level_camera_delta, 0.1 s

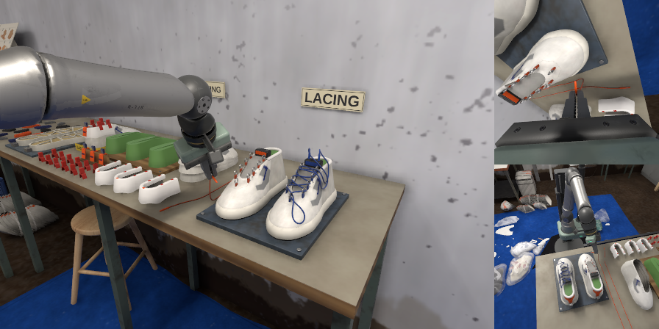R -88 272 651, 6 86 50, -85 31 -43, 3. Base. Camera 374, 0 36 93, 100 0 0

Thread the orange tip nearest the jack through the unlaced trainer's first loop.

R511498498497456491497
